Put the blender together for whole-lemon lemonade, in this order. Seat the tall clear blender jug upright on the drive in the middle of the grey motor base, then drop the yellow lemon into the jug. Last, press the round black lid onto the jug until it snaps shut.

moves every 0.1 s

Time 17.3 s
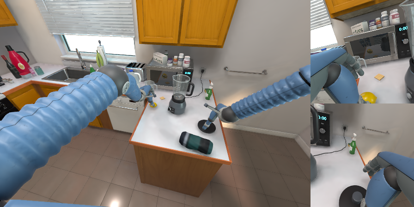C538 R602665413484595529569490572154t523479695i538672696m507673699r477674692e627517316 L491664477532588534508533406095t527486698i537365700m507365700r478364694e460547340

hold
R498498499
hold
hold
Rt504517503i499489503m500488500r501488501 L501508501500499500500t500494500i500506500m500507500r500507500
Rt504522503i499483503m500483500r501483501 L503519505t500489500i500511500m500511500r500511500e494548498
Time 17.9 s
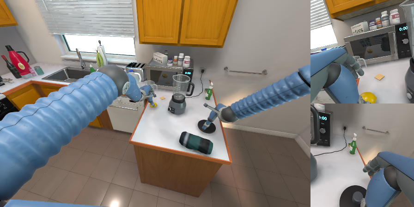C538 R601665413485595529569489572154t524483696i537670698m507671699r478671693e627517316 L491664478532588534508533406093t527485698i537366700m507366700r478365694e460548340

R499498499t503519502i500482502 L504533506m500510500r500505500e491568496
Rt501513500i500487500m500487500r500487500 L504537506500499499500i500503500m500501500r500505500
Rt500511500i500488500m500487500r500487500 L503533503501498499500t499500500i500502500m500502500
Rt500510500i500488500m500487500r500487500 L501525500t500498500i500503500
Rt500509500i500487500m500488500r500487500 L499516497t500488498i500509499m500506499
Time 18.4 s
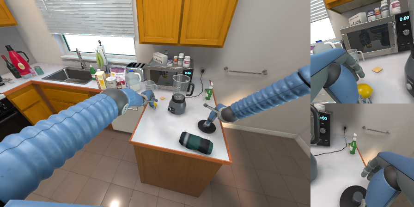C538 R601665413485595529569490572109t527510698i537643700m508646699r478646693e627517316 L493680481532589532509531405074t526476698i537376700m507375700r478375694e457570338

Rt500509500i500488500m500488500r500487500 L498510495t500496500i500502500m500501500
Rt500510500i500488500m500488500r500488500 Lt500502500i500497500
Rt500510500i500488500m499488500r500488500 L498501494501500500500
Rt500510500i500488500m499488500r500488500
Rt500509500i500489500m500488500r500488500
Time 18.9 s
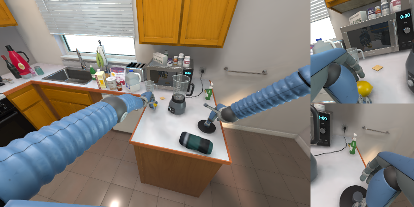C538 R601665413484595529569490572075t527524698i537624700m507627699r478626693e627517316 L492683482532589534510532406071t527474698i537376700m507377700r478375694e455577337

Rt500509500i500495500m500490500r500495500
Rt500502500i500496500m500495500r500496500 L501498491t499501500
Rt500502500m500497500
Rt500499500i500499500m500500501 Lt499500500i500501500m500501500r500501500
Rt500506500i500496500m500498500 Lt499496500i500505500m500505500r500505500
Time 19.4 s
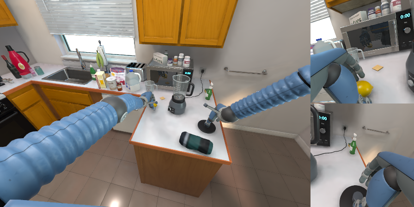C538 R601665413484595529569490572060t527531698i537617700m507617699r478618693e627517316 L492683482532589534510532406071t527473698i537376700m507377700r478375694e455577337

Rt500502500i500499500m500499500
Rt500508499i500496499m500497499 Lt500496500i500505500m500505500r500505500
Rt499499500i500502500m500501500 Lt500496500i500505500m500505500r500505500
Rm500501500 Li500505500m500505500r500505500
Lt500496500i500505500m500505500r500505500
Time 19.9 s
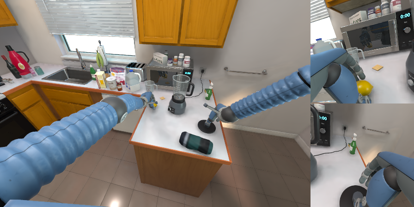C538 R601665413484595529569490572056t526534698i537615699m507616699r478618693e627517316 L492683482532589534510532406057t527468698i537384700m507385700r478383694e455577337

Lt500496500i500505500m500505500r500505500
Lt500496500i500505500m500505500r500505500
Lt500496500i500505500m500505500r500505500
Lt499500500i500505500m499500500r500505500
Li500505500m500499500r500505500
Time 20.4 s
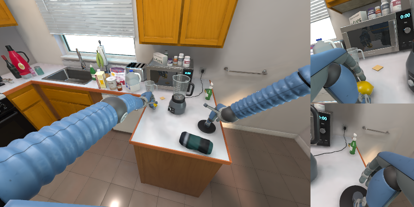C538 R601665413484595529569490572057t526533698i537616700m507617699r478618693e627517316 L492683482532588534510533406047t527464698i537392700m507390700r478391694e455577337

Li500505500r500505500
Lt500494499i500501499m500503499r500504500
Lt501487498i500503499m500505499
Lt502481496i500507498m500506498
Li500509498
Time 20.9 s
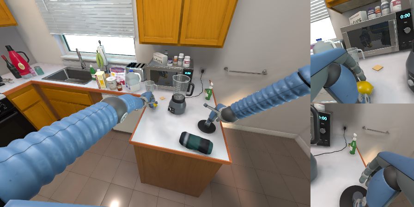C538 R601665413484595529569490572057t526533698i537616700m507617699r478618693e627517316 L492683482532589534510533406044t527461698i537393700m507390700r478396694e455577337

Lt501483497i500510498m500507498r500501500
Lt501485497
R500503500e498513505
R500512504e505526504
R501522506e509538504
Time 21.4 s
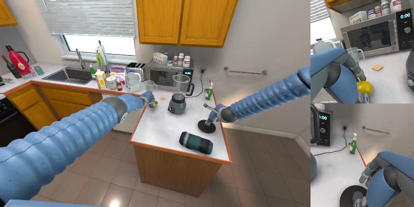C538 R601666413485595529569489572057t526533698i537616700m507617699r478618693e628519316 L492683482532588534510533406042t527460698i537394700m507391699r478397694e455577337

R501527507e511545503
R500526505e511544501
R500522503e511541499
R499516500e508534499
R499511499
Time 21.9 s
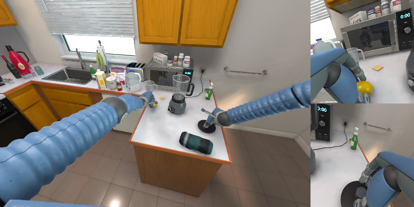C538 R602678416485595528569490572057t526533698i537616700m507617699r478618693e633535315 L492683482532588534510533406042t527461698i537394700m507391699r478397694e455577337

R498506499
R499502499
hold
hold
hold
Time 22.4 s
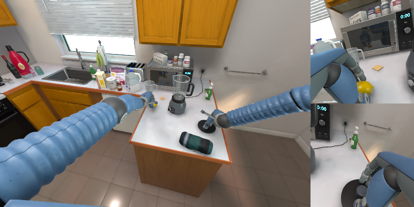C538 R602681416485595529569489572057t526533698i537616700m507617699r478618693e634538315 L492684482532588534510533406042t527460698i537394700m507391699r478397694e455577337

Rt500505500i500495500m500495500r500495500 L503485491
L504470492500501500500e512478502
Ri500495500m500495500r500495500 L506450493e518456504
Rt500504500i500495500m500495500r500495500 L508439492499502501500
Ri500495500m500495500 L509434491498502502500
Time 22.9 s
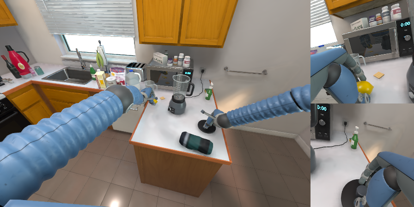C538 R602681416484595529569490572046t526538698i537610700m507611699r478612693e634538315 L493669482532588536510534407042t527461698i537394700m507391699r478397694e464561337

Rt500504500i500495500m500495500r500496500 L509432492
Rt500504500i500495500m500495500r500496500 L510434492
Rt500504500i500495500m500495500r500496500 L509434493498502501500e484447505
Rt500504500i500495500m500495500r500496500 L509434493498503501500e478449505
Rt500499500i500501500m500495500r500496500 L508433493e471450505
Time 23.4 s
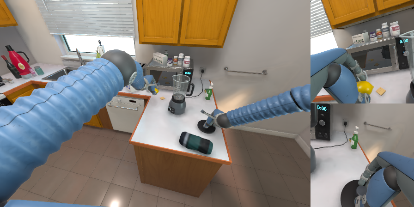C538 R602681416484595529569490572035t526542698i537604700m507603699r478606693e634538315 L495642482531588535508534406042t527461698i537394700m507391699r478397694e468532336

Rt500502500i500498500m501500500r500494500 L509432493498503500500e467453505
Rt500508498i500495498m500499499r500494500 L509433493498503500500e461456504
Rt501514497i500492498m500499499 L511433493498503500500
Rt501514497m500497499 L515433492498503500500
Rt501514497i500492498m500497499 L522435491498503500500
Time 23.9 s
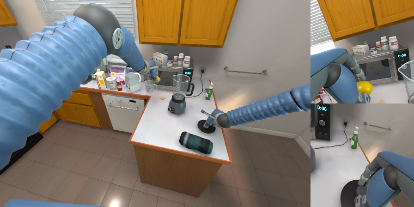C538 R602680416485595529569489572033t527544698i537603700m507602699r478599694e634538315 L499610481530589533505533406042t527461698i537394700m507391699r478397694e461508333

Rt501515497i500491498m500496499 L529438490499504500500
Rt501517496i500490497m500496498 L540446489
L549456487500504500500e486502506
L559471486
L564484486500503500500
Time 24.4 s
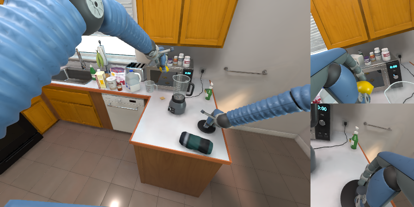C538 R602680416485595529569489572032t527544698i538603699m507602699r478599694e634538315 L517588478530590531501532405042t527461698i537394700m507391699r478397694e455498330

L566497485
L564506485500502499500
L555517487501502499500e531546506
L545526489501502499500e529550506
L528534491
